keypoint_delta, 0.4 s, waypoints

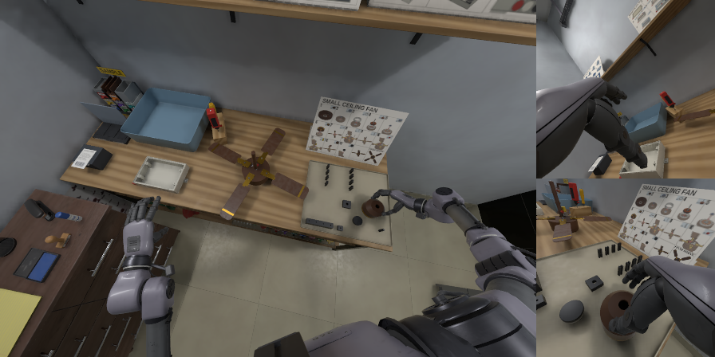R 530 827 229, -45 88 -14, -31 0 95, 69, tips 15 5 125, 24 90 126, 5 89 126, -15 89 122, -37 90 109. L -355 587 128, -10 71 70, 10 71 -70, 96, tips 15 12 123, 26 -105 124, 5 -106 125, -16 -106 122, -40 -102 103. Base. Head -18 66. Camera 915, 0 91 41, 100 0 0

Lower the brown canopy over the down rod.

R500499500508501475492501525t500483499i502514500m500516500r499516500l497512495 Lt500500500i500500500m500500500 B500500500 E501500
